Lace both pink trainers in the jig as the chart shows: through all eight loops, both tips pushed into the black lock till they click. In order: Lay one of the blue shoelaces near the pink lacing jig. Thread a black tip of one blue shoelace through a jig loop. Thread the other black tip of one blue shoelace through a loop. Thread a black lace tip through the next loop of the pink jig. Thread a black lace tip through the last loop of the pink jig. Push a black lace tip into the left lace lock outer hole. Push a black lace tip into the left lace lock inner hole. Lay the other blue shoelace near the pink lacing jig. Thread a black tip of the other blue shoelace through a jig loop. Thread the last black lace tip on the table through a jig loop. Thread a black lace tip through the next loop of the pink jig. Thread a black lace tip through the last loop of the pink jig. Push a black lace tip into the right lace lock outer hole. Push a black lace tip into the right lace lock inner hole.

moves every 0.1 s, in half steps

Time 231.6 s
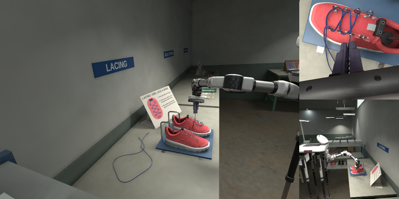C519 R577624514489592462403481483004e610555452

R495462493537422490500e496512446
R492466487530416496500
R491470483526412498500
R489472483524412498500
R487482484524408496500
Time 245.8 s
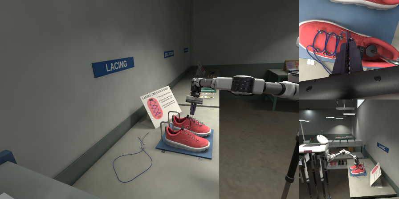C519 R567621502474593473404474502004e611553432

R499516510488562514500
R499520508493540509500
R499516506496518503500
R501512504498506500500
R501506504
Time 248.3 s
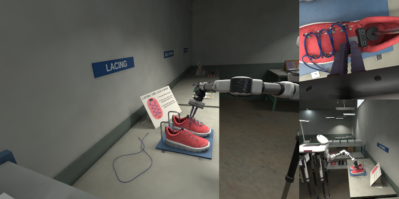C519 R568629508459589478412468535013e610555435

hold
R502496502
R505490503
R507484503
R508484503
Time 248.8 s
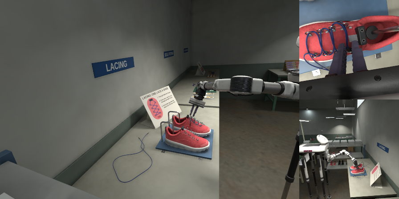C519 R569626509459589478412468535012e611554435

R506488501
hold
hold
hold
R502504516502496500505
R504510530506494497500
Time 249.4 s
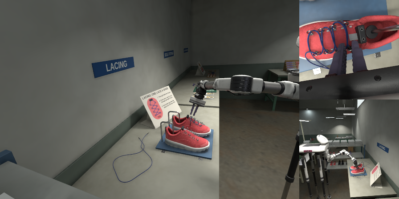C519 R570625510459589478411468533012e611554436

R503516534506494497500
R500520526506496497500
R498522512504498499500
R494520499
R495512497
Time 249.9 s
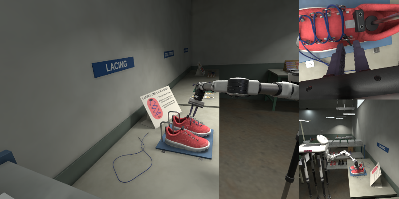C519 R570630515462590480410468529017e609557440

R498504498
hold
R500500500500500500483
hold
hold
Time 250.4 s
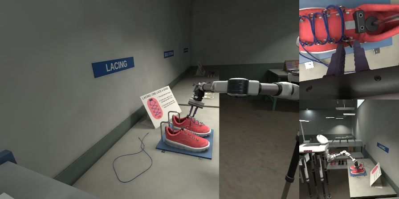C519 R569631515461590480410468529017e609558439

hold
hold
hold
hold
hold
hold
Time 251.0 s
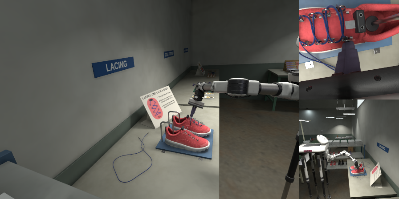C519 R569631515462590480410468529000e609558439

R498500498500500500513
hold
hold
hold
hold
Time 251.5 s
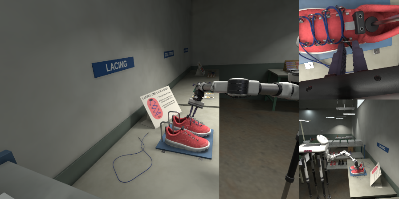C519 R569631514462590480410468529013e609558439

hold
R502496502
R507490503
R506484501498502500500
R503482495496508501500
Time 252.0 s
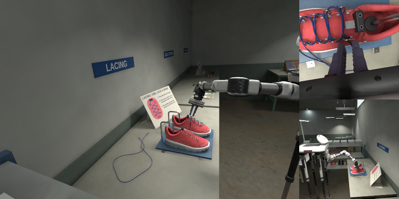C519 R570629515461590480410468531013e610557439

R500484486492514503500
R497484478490518503500
R496488476490518503500
R497490478490518503500
R498492484492512503500
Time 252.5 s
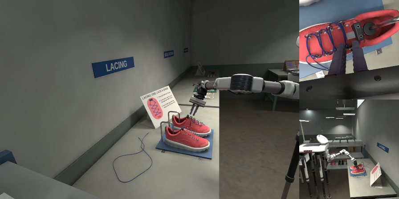C519 R569625509455587479417468547013e611552435

R499496492496506501500
hold
hold
hold
R504504514509490505509
R506508527520480511500
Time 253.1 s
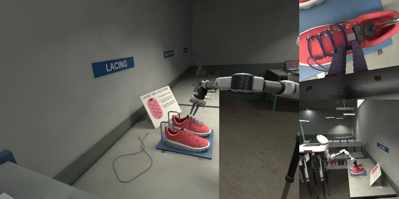C519 R569625510454587480417467545013e611552435

R507512533524476513500
R504516530522476513500
R499520518515484508500
R491524505507492503500
R487522496
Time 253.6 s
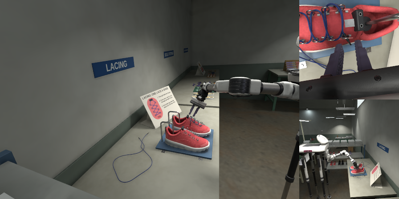C519 R569630515450585485415454525022e610556437

R489516496
R493508497
R498504498
hold
R500500500500500500478
hold
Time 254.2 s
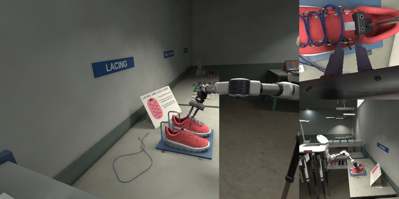C519 R568632515450585485415454525022e610558437

hold
hold
hold
hold
hold
hold
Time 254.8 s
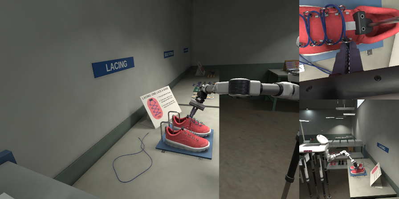C519 R568632515450585485414455525004e610558437

R503504508496504501500
R506512515488508502500
R511524519469514498500
R513532516455518497500
R513532516451520495500
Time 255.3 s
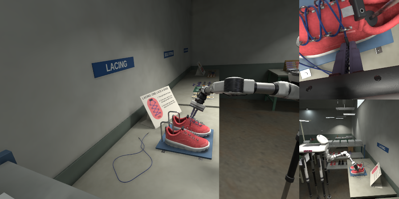C519 R570637518449581470418464544004e609558448

R510528513455518497510
R507516509473510498507
hold
hold
R500498498500500500500
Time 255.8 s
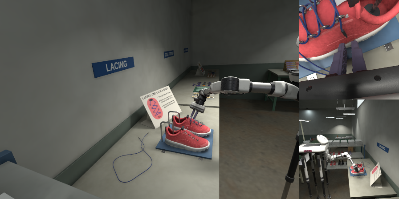C519 R572640520448576461420473554011e610560459

R499490492498500500500
R498478486494500503500
R497470482494500503500
R497468480494500503500
R495468481494500503500
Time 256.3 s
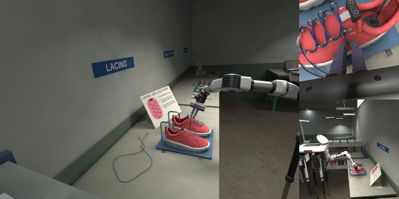C519 R571634516446573458421474555011e610556457

R498472484494500501500e501490490
R499484490496500501500e499498496
hold
hold
hold
R501506504516488496500
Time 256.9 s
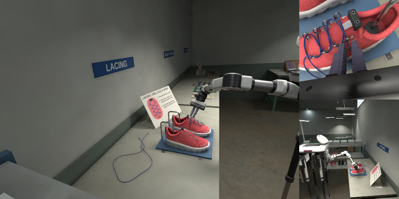C519 R571631514446572456421475556011e610555456

R501512508533478491500
R499518506537476489500
R499522504531480491500
R496520501518488495500
R495516497508496497489
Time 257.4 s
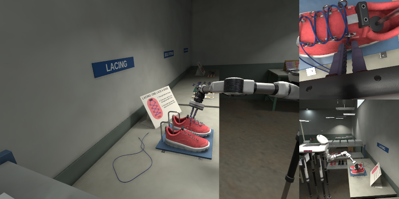C519 R570635515458585467411469534011e609559448

hold
hold
R500500500
hold
hold
R503496506
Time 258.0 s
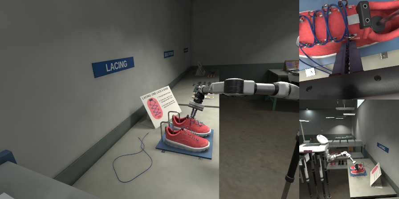C519 R570636515459585468411470534004e609560448

R506490513
R515478522505504495500
R524470525512506488500
R536460525521508477500
R544454526528512470500
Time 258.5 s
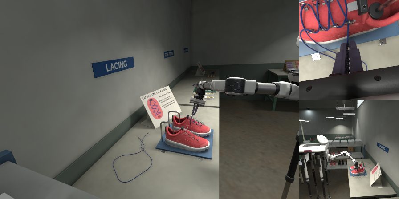C519 R576629521468592480410476536004e609558446

R553450529532512467500
R559448528530512467500
R567446529524508472500
R577444529521504479500
R583442530518502483500
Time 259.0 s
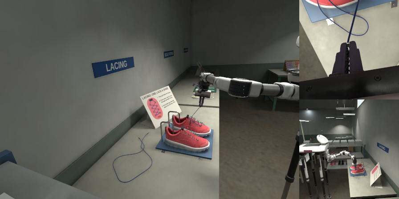C519 R593615528490599504408489538004e610557436

R585440530516500484500
R585440530514500484500
R585442530516500484500
R587442530516502484500
R585442530516502484500
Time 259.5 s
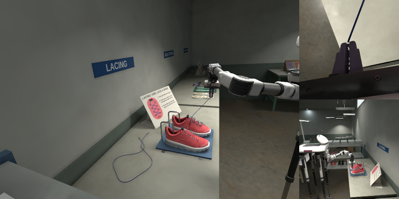C519 R615600535503598518408496538004e610555435

R579444529512500484500
R573450528510500488500
R560458523507500493500
R549468519
R535476515
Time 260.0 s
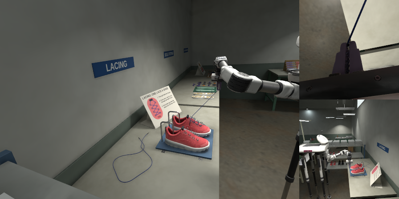C519 R631589541510597524408500538004e611551439

R524484513e501494518
R513490506e499502510
hold
R500500500
hold
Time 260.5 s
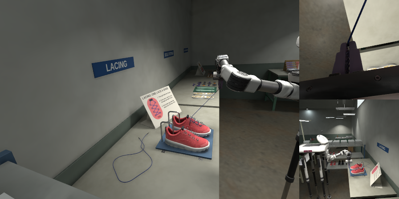C519 R634587543510597524408500538004e611551442

hold
hold
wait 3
R483506492492504503500
R463512485485508510500
R438520475474514518500
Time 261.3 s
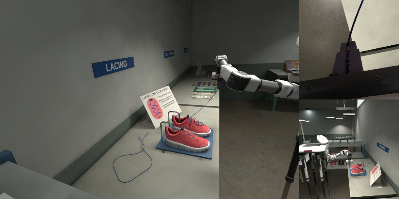C519 R630588541508598519409499541004e611550442

R418526468467518525500
R412530463464520528500
R412530463464518528500
R414530464464518528500
R414530464464520528500
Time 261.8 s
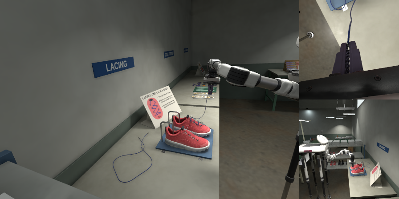C519 R608596532486598489417495556004e613544448

R410534465464520528500
R408534463462520528500
R410534463464520528500
R416532464466520527500
R420532465473516522500
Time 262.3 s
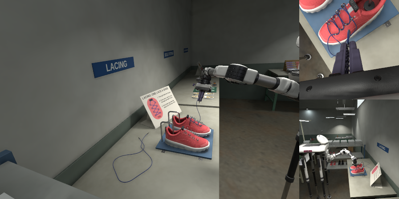C519 R585605522460584463430498571004e614542454

R426530466482510515500
R433530467491506507500
R439528469
R445528472
R454528474
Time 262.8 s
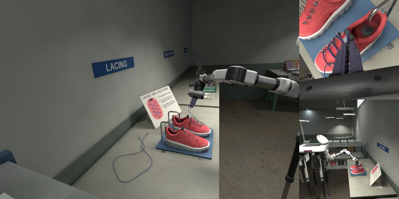C519 R568612514453578458434500575004e612546452

R471522484
R487512492
R497506496
R500502498498500500500
hold
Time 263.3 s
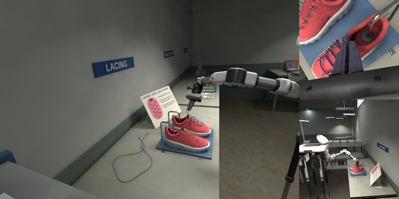C519 R564616511452577458434500575004e612547451

hold
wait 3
R502500500
hold
hold
hold
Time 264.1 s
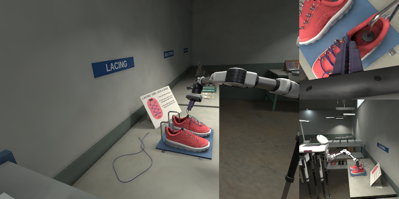C519 R564616512452577458434500575004e612547451

R498512498
R495522495
R495524493
R495516495
R495510497
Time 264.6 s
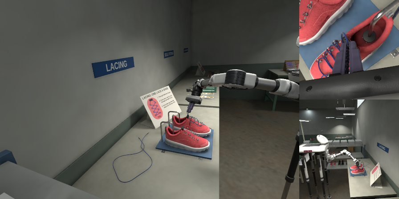C519 R563620510452577458434500575004e611549450

R495508497500500498500
R498508498
R500510500500500500500
hold
hold
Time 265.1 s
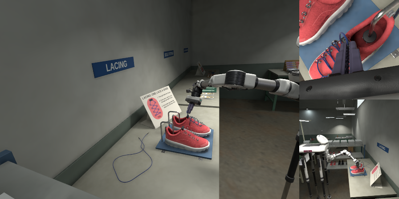C519 R563621510452577458434500575004e611550451

hold
R500508500
R500512500
R500514500
R500516500
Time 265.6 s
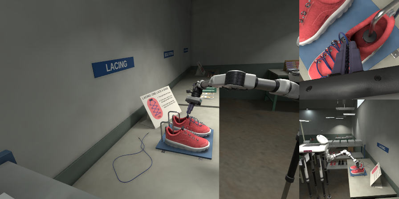C519 R563622510452577458434500575004e611551451

R500516500
hold
hold
R500514500503500495500
R500516500505500493500
R500516500505500491500
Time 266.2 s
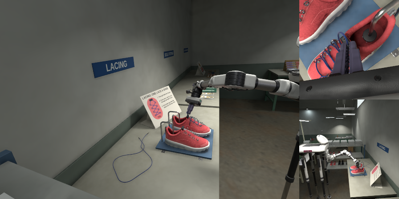C519 R563623510454579459434500575004e611551450

R500512500505500491500
R498508500505500493500
R498508500507500493500
hold
hold
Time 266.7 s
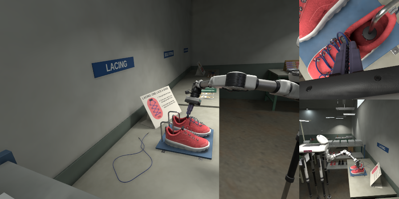C519 R562623510457582462433500575004e610552448

R500508500
hold
hold
R500506500
R500504500500500498510
R500502500500500498508
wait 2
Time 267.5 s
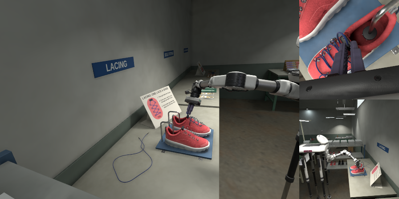C519 R562624510457582461434501575012e610552448

hold
hold
hold
R503496504
R507490507
R510486511
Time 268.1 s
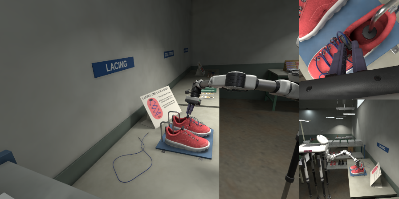C519 R563623511458582462434501575012e611551448

R509486509
R505492505
hold
hold
hold
hold
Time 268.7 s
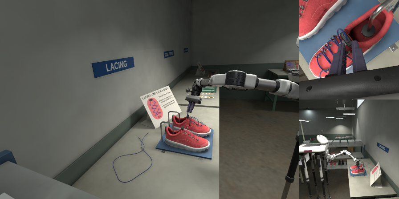C519 R564621512457582462434501575012e611550449

R506490499510474499500
R512478496518446495500
R516468496523426495500
R517464493527414494500
R517462493529408494500e501496492
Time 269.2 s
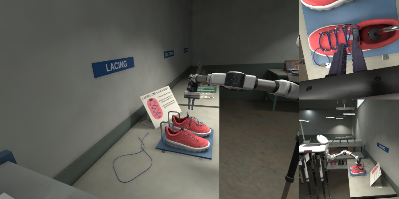C519 R568614511484591461404494526012e611551450

R517462491531408491500e501486482
R515464492529408494500e502488471
R513470490526408496500
R508484485518406501500
R503496477511404504500
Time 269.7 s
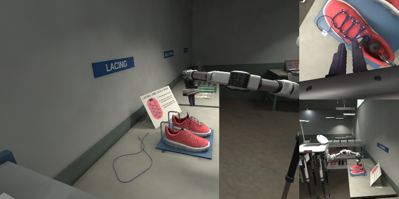C519 R571607508512598482417500444012e611549442

R498502476507404507500
R498502474507404507500
R496504474507404505500
R494508473508406499500e508510442
R490518471513408490500e507528436
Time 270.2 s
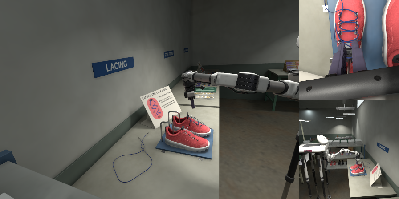C519 R570608501517599502489504401012e613549428

R483528470520408483500e508534432
R481530468523408478500e514534427
R481530468523408478500e521538420
R484534474527410480500e528542413
R485540480531412479500e537548408
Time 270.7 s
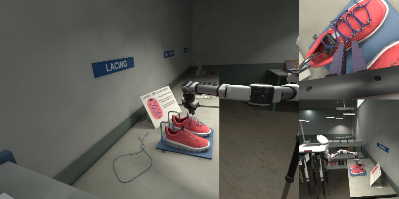C519 R565616494518590539567518428012e617559409

R488550488540416482500
R492556497545424487500
R495552507539438492500
R496544513530454496500
R498534516516476498500
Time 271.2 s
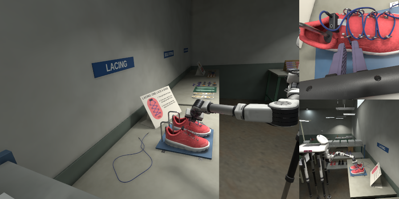C519 R563629494495571570595524483012e628574389

R498524514
R499512510500498500500
hold
hold
hold
